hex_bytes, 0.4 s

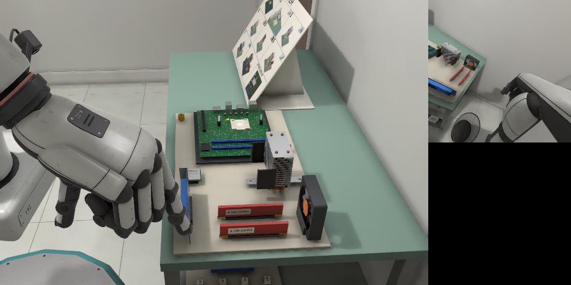R -114 407 395, 0 100 0, 100 0 -8, 97, tips 21 -16 175, 22 143 178, 9 62 106, -14 57 94, -31 55 86. Base. Camera 644, 0 58 81, 100 0 0

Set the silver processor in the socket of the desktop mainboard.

8008008008008008004988008008008008008008008008008008008008077F97F287C80F9F8
